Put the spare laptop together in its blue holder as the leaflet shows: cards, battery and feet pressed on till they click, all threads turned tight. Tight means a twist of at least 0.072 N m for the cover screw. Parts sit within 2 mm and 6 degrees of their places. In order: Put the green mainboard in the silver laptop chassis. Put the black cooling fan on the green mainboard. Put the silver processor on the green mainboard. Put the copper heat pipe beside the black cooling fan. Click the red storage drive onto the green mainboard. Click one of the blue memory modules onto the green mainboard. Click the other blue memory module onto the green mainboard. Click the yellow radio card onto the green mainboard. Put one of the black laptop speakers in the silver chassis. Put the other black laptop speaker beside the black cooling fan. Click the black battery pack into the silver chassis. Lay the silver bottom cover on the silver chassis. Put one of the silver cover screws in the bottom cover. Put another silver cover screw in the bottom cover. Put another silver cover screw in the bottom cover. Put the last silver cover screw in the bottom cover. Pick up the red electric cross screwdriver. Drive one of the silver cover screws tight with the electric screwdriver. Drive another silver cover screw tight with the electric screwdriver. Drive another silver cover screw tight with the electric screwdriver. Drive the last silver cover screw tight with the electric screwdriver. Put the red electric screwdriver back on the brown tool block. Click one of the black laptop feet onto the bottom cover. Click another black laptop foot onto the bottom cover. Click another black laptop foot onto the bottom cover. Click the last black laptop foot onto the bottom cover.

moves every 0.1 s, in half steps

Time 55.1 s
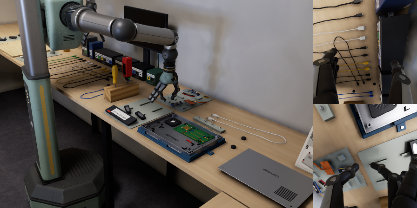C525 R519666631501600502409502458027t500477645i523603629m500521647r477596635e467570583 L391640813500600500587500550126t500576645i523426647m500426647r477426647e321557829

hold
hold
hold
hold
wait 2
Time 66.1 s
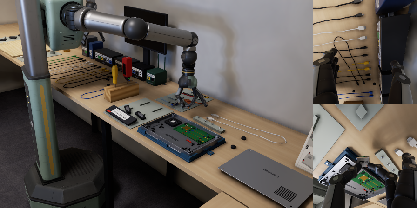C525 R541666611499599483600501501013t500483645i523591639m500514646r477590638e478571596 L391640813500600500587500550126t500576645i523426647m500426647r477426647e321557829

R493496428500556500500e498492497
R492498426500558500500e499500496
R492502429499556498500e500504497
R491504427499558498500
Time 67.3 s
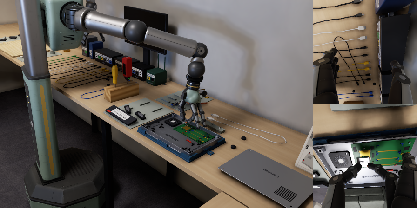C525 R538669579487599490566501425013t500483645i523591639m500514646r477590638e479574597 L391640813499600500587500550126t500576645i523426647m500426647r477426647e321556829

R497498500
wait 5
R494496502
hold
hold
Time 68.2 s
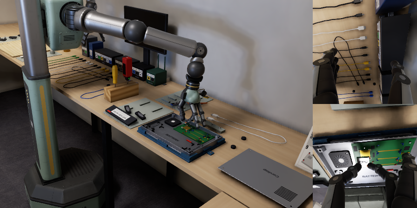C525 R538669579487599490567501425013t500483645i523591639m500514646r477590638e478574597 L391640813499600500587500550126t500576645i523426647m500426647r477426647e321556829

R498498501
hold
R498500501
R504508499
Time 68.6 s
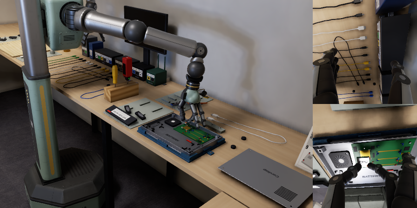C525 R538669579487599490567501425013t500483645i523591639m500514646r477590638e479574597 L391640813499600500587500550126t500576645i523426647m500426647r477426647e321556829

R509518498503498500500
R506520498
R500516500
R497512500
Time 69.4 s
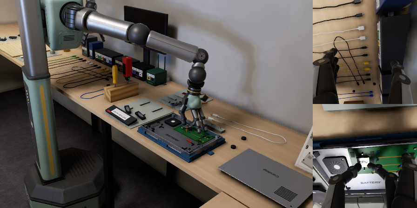C525 R540675579487599491567502426013t500483645i523591639m500514646r477590638e482579603 L390640813500600500587500550126t500576645i523426647m500426647r477426647e321556829

hold
hold
hold
R496500501
R494502499500498500500
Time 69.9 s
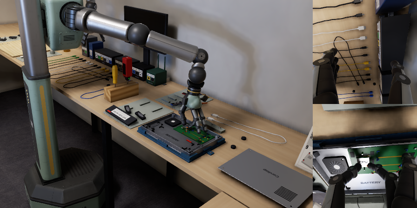C525 R540675579487599491567502426013t500483645i523591639m500514646r477590638e482579602 L390640813499600500587500550126t500576645i523426647m500426647r477426647e321556829

R496502498
R497502500
hold
hold
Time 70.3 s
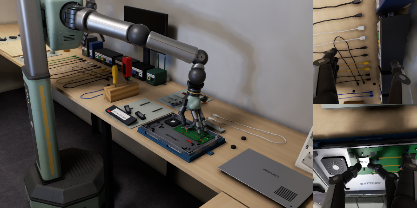C525 R539676579487599491568502427013t500483645i523591639m500514646r477590638e482579603 L391640813499600500587500550126t500576645i523426647m500426647r477426647e321556829

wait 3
Ri500501499m500498499r500502499
Rt500499500i500506496m500501500r500506496
Rt500497500i500510492m500504500r500509494
Rt500496500i500511491m500506501r500510493
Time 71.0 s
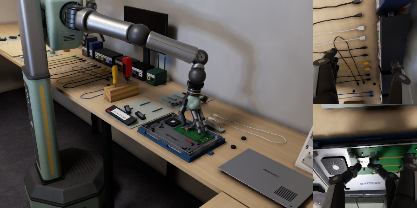C525 R539676579487599491568502427013t500483645i523594636m500514646r477594636e482579603 L391640813499600500587500550126t500576645i523426647m500426647r477426647e321556829

Ri500505495m500505501r500507494
hold
R498496501i500504496r500503497
R498490501i500504496r500503498
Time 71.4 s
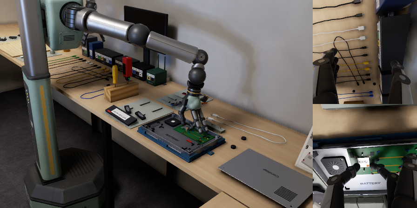C525 R539676579487599491568502427022t500479645i523598634m500519647r477599632e482579603 L390640813499600500587500550126t500576645i523426647m500426647r477426647e321556829

R496484501i500504496
R496476501r500503497
R496470501
R496466501r500501499
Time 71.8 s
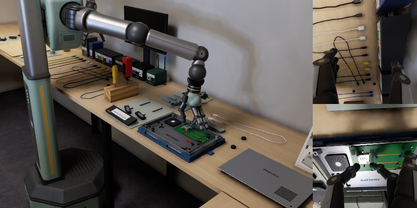C525 R539671579487599491568502427022t500479645i523597634m500519647r477602629e481577601 L390640813499600500587500550126t500576645i523426647m500426647r477426647e321556829

R496472501
Ri500504497
R498496501
hold
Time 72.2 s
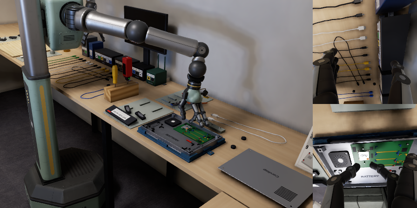C525 R539668579487599491568502427022t500479645i523598633m500519647r477603629e480575600 L390640813500600500587500550126t500576645i523426647m500426647r477426647e321556829

Ri500504496
hold
Ri500504497
hold
hold
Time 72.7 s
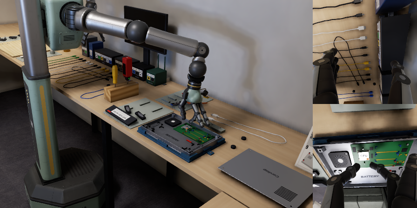C525 R539668579487599491568502427022t500479645i523601630m500519647r477603629e481575600 L390640813499600500587500550126t500576645i523426647m500426647r477426647e321556829

R500492520500492500500t500496500i500501499m500503500
R503488545503480500500t500495500m500505500
R507484572504468499500
R510484590506460498500e502476499
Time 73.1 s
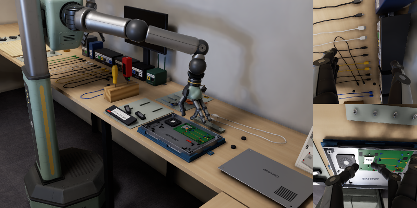C525 R541666588488599491577503437030t500476645i523602629m500523647r477603629e480573598 L391640813499600500587500550126t500576645i523426647m500426647r477426647e321556829

R513486598507456500500e512474516
R513492598508456501500e517484530
R512496596506458501500
R514498602506456501500
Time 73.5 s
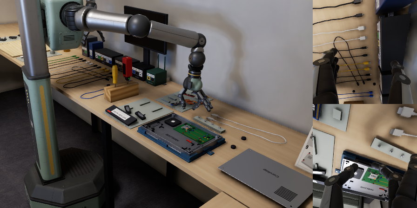C525 R544665609491599492594506465032t500474645i523602629m500524647r477603629e482569603 L391640813499600500587500550126t500576645i523426647m500426647r477426647e321556829

R514498602508454501500
R512498600508454501500
R510500597507456502500
R511502599507456502500
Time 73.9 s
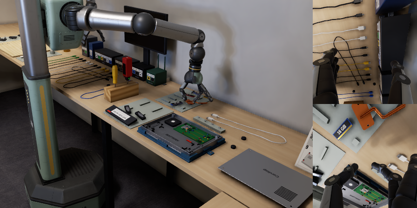C525 R547665631492600495600508499032t500474645i523602629m500524647r477603629e487569613 L390640813499600500587500550126t500576645i523426647m500426647r477426647e321556829

R514506599507456502500
R513510595507458502500e523504580
R510512577504466502500e519502576
R507510552503476500500
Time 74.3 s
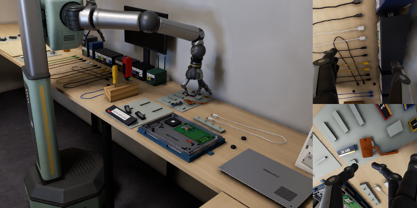C525 R550667651491600496595510530032t500474645i523602629m500524647r477603629e492569629 L391640813499600500587500550126t500576645i523426647m500426647r477426647e321556829

R502506526503488500500
R498500504
R496498498500500500500
hold
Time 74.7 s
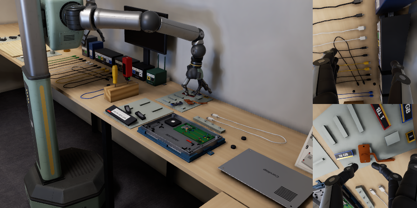C525 R551668655491600496593510535032t500474645i523602629m500524647r477603629e492570632 L390640813500600500587500550126t500576645i523426647m500426647r477426647e321557829

hold
hold
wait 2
R499498496
hold
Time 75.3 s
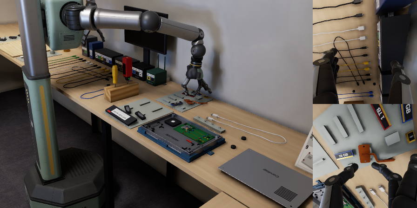C525 R551668655491600496593510535032t500474645i523602629m500524647r477603629e492570632 L390640813500600500587500550126t500576645i523426647m500426647r477426647e321556829

hold
hold
R496508498
R496518498501500502500
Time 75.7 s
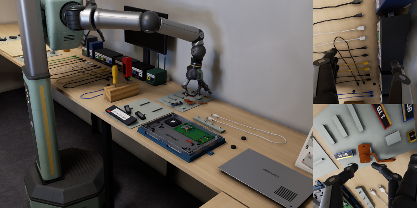C525 R550670654491600496593510535032t500474645i523602629m500524647r477603629e492570632 L390640813500600500587500550126t500576645i523426647m500426647r477426647e321556829

R498528497502500503500
R499534498504500502500
R497530500
R496518498501500502500
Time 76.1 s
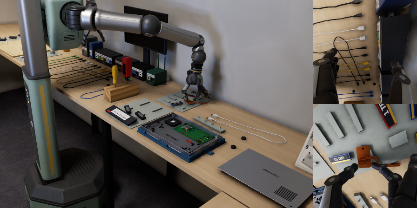C525 R550676654489599498593511535032t500474645i523602629m500524647r477603629e493575635 L391640813499600500587500550126t500576645i523426647m500426647r477426647e321556829

R496512498
R496510501
R497506500
R496504498
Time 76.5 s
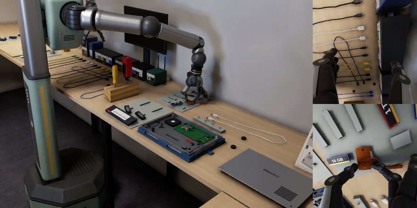C525 R550678654489599498593511536031t500474645i523602629m500523646r477603629e493577636 L390640813500600500587500550126t500576645i523426647m500426647r477426647e321556829

hold
hold
hold
hold
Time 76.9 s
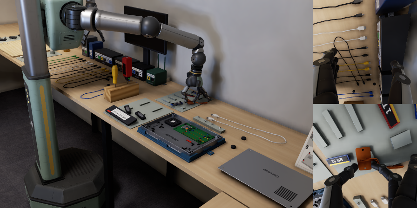C525 R550679654489599499593511535031t500474645i523602629m500523646r477603629e493577636 L390640813500600500587500550126t500576645i523426647m500426647r477426647e321556829

Rm500502501
hold
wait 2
Rm500503501
hold
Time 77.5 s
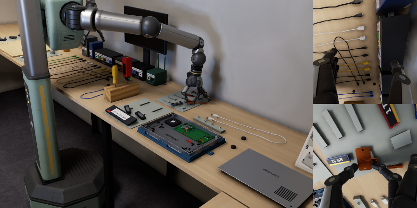C525 R550679654489599499593511535031t500474645i523602629m500523646r477603629e493577636 L390640813500600500587500550126t500576645i523426647m500426647r477426647e321556829

hold
hold
hold
Rm500504502
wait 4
Rm500505501
hold
hold
R499502498
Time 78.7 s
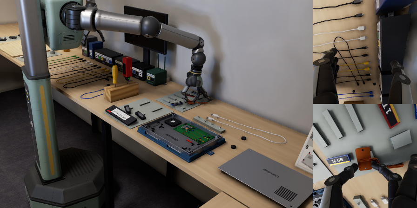C525 R550678654489599499593511535031t500474645i523602629m500523646r477603629e493577636 L390640813500600500587500550126t500576645i523426647m500426647r477426647e321556829

R500502500
hold
Rm500506502
hold
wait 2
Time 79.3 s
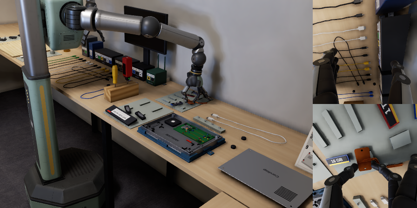C525 R550678654489599498593511535031t500474645i523602629m500523646r477603629e493577636 L390640813500600500587500550126t500576645i523426647m500426647r477426647e321556829

Rm500507502
hold
Rt500501500m500503501
Rt500505500m500496500
hold
R496502498t500505500m500496500
Rt500505500m500496500
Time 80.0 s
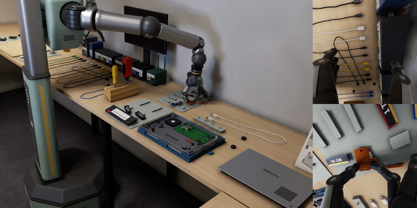C525 R551679655489599499593511536024t500478645i523602629m500520646r477603629e493577636 L390640813499600500587500550126t500576645i523426647m500426647r477426647e321556829

Rt500505500m500496500
Rt500505500m500496501
Rt500500501m500496501
Rt500499500
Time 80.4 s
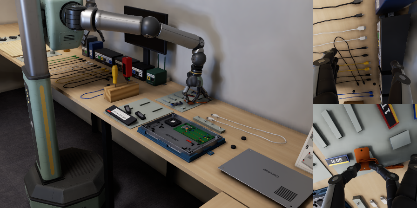C525 R551679655489599499593511536018t500481646i523602629m500517647r477603629e493577636 L390640813500600500587500550126t500576645i523426647m500426647r477426647e321556829

Rm500494500
Rt500500499
Rm500494499
Rm500494499
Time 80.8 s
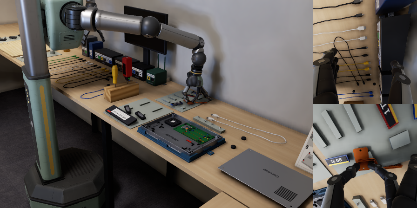C525 R551679655489599499593511536018t500479646i523602629m500514647r477603629e493577636 L390640813500600500587500550126t500576645i523426647m500426647r477426647e321556829

Rt500503499m500497499
Rt500506498i500497502m500493497r500497503
Rt500507498i500494505m500492497r500494505
Ri500494505r500494505
Ri500494505r500494505
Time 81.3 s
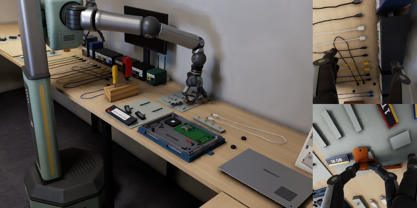C525 R551679655489599499593511536018t500479645i523598633m500514647r477598633e493577636 L390640813500600500587500550126t500576645i523426647m500426647r477426647e321556829

Ri500494505r500494505
Ri500493505r500494505
Ri500495503r500497502
hold
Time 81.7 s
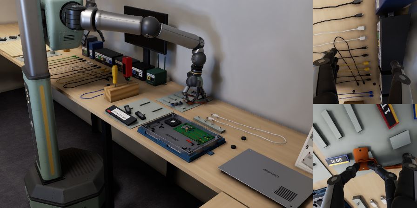C525 R551679655489599499593511536018t500479645i523590639m500514647r477592638e493577636 L390640813500600500587500550126t500576645i523426647m500426647r477426647e321556829

R496498498i500498501r500501499
R496496498i500497502
R496494498
R496490498
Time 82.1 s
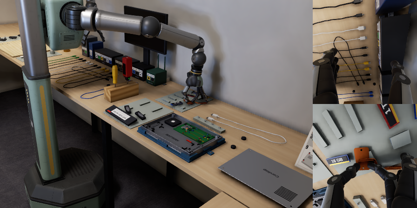C525 R550678654488599498593511536017t500479645i523588640m500514647r477590640e493577636 L390640813499600500587500550126t500576645i523426647m500426647r477426647e321556829

R497488500
R499484498
R497480500
R497478500
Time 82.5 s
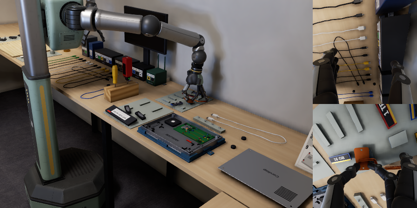C525 R550675654489599498593511535017t500479645i523587641m500514647r477590640e493575635 L390640813500600500587500550126t500576645i523426647m500426647r477426647e321556829

R497478500
hold
hold
R496498498
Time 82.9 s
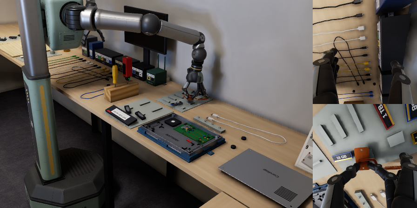C525 R550673654489599498593511535017t500479645i523587641m500514647r477590640e493574634 L390640813500600500587500550126t500576645i523426647m500426647r477426647e321556829

hold
hold
R497484500
R498472494500496500500
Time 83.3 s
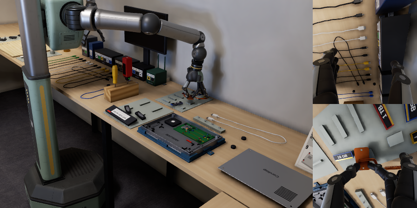C525 R550671654489599498593511536017t500479645i523587641m500514647r477590640e493573634 L390640813499600500587500550126t500576645i523426647m500426647r477426647e321556829

R494468472502478499500
R489470448502460499500
R488478434500452497500
R489486431500448497500
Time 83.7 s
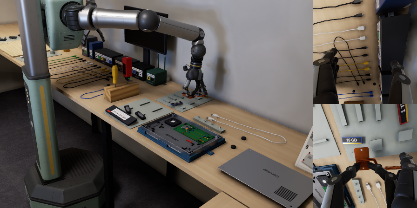C525 R549666645491599496581510558017t500479645i523587641m500514647r477590640e491567624 L390640813500600500587500550126t500576645i523426647m500426647r477426647e321557829

R487492432502446499500e485478454
R487496430502444499500
R489498431502446499500
R487498430502446499500
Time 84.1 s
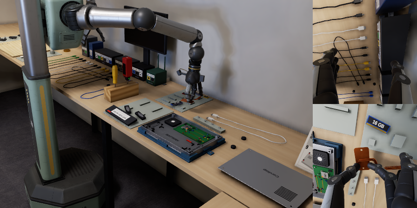C525 R547665630494600494551508586017t500479645i523587641m500514647r477590640e487564612 L390640813499600500587500550126t500576645i523426647m500426647r477426647e321556829

R489496431503446498500e476502448
R487498430502446499500e476508451
R487498430503446500500e477512455
R489498431503446500500
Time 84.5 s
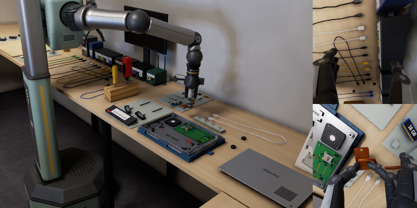C525 R545665615497600495513506599017t500479645i523587641m500514647r477590640e481565601 L390640813500600500587500550126t500576645i523426647m500426647r477426647e321556829

R487498430503446500500
R489498431502444499500
R489500431502446499500e478512471
R489504431503446500500e481518474
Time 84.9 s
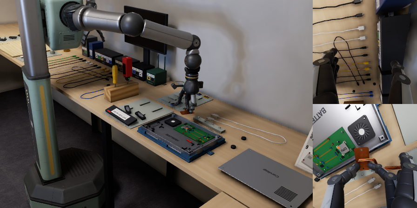C525 R543665597500600496467504594017t500479645i523587641m500514647r477590640e475566592 L390640813500600500587500550126t500576645i523426647m500426647r477426647e321556829

R486508431503444500500e480516477
R488508434503446500500
R491506444501456502500
R493504463500470500500
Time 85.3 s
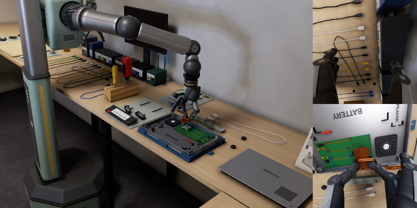C525 R541667584500600498436502577017t500479645i523587641m500514647r477590640e472568588 L390640813500600500587500550126t500576645i523426647m500426647r477426647e321556829

R495500484500484500500
R496498495
hold
hold
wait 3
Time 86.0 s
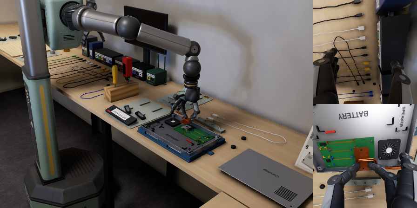C525 R541668583500600498433501574017t500479645i523587641m500514647r477590640e472568588 L391640813499600500587500550126t500576645i523426647m500426647r477426647e321556829

R497496502
hold
hold
hold
R500510503502498499500
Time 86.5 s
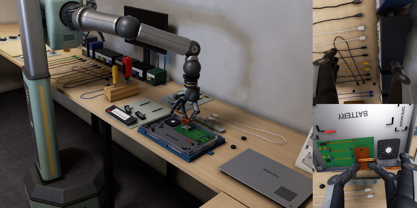C525 R541668583500600498433501574017t500479645i523587641m500514647r477590640e472568588 L390640813499600500587500550126t500576645i523426647m500426647r477426647e321556829

R501520504
R500518503502498499500
R498512501
R497510500e501516502
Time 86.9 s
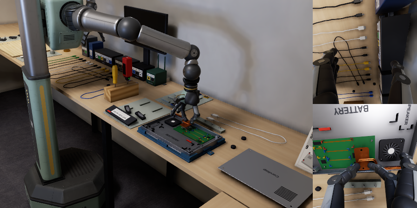C525 R541672584501600499432501573017t500479645i523587641m500514647r477590640e472570588 L391640813499600500587500550126t500576645i523426647m500426647r477426647e321556829

R497510500e502514503
hold
hold
hold
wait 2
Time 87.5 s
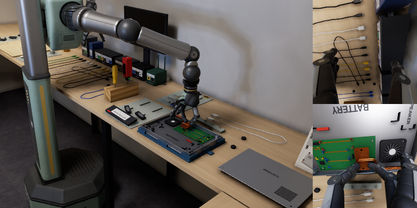C525 R541673584501600499432501573017t500479645i523587641m500514647r477590640e472572588 L391640813499600500587500550126t500576645i523426647m500426647r477426647e321556829

R497498500
R497500500
R497502500
R498504501
R497504502
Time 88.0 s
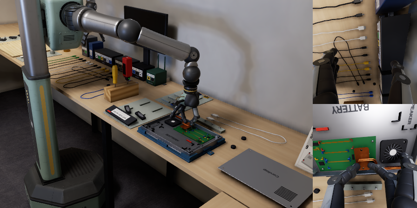C525 R541674583501600499432501573017t500479645i523587641m500514647r477590640e472572589 L390640813499600500587500550126t500576645i523426647m500426647r477426647e321556829

R497502502
R497500500500502500500
R497500500
hold
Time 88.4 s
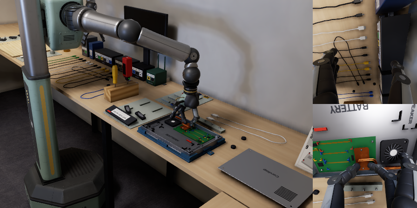C525 R541675584501600499433501574017t500479645i523587641m500514647r477590640e473572589 L391640813499600500587500550126t500576645i523426647m500426647r477426647e321556829

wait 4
Rt500505498i500501499m500493497r500503498
Rt500503499i500508495m500498499r500504497
Rt500500499i500513491m500503499r500509493
Ri500513491m500505500r500507494
